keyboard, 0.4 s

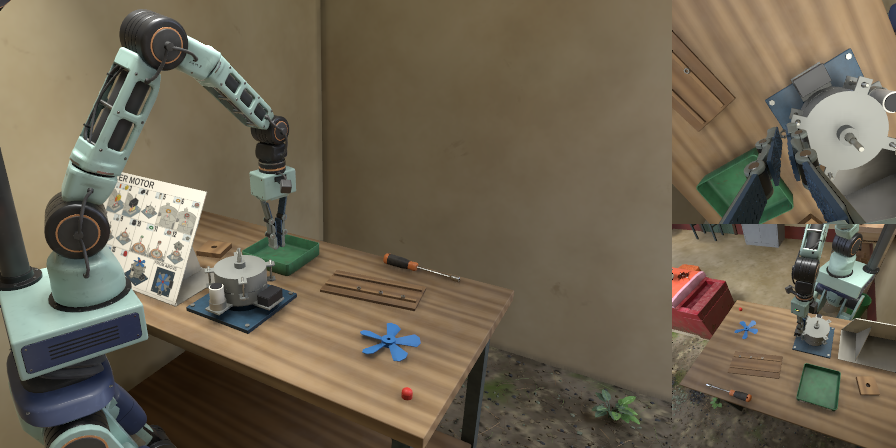R -149 573 1249, 1 100 1, -74 1 -68, 9. Base. Camera 742, 0 39 92, 100 0 0

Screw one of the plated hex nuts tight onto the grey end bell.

> a82 r27 s23 q34 x3
